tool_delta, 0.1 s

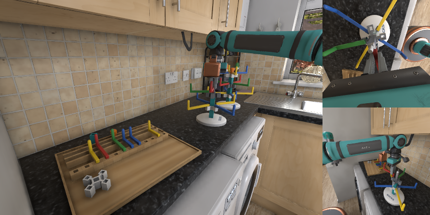R 271 152 798, 0 100 0, 91 0 -42, 11. Base. Camera 363, -1 31 95, 100 2 0

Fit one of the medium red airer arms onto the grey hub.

R498500507500500500489 B500500500
